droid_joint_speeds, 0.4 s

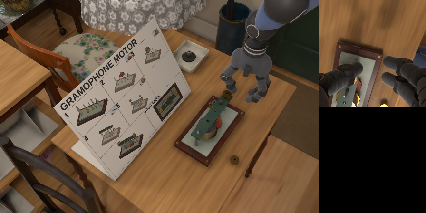R joints 132 36 -119 126 -70 25 -22, 607 -162 119, 1 -1 -100, -95 -31 0, 32, tips 0 -28 177, 15 26 178, -15 26 178. Torso joints 484. Base. Camera 361 431 882, 42 -40 -81, -73 -69 -4

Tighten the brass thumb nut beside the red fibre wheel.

[-0.02, -0.08, 0.07, 0.03, 0.02, 0.01, 0.13, 0.80, 0.000, 0.000, 0.000, 0.000, 0.000, 0.000, 0.000, 0.000, 0.000, 0.000, 0.000, 0.000, 0.000]
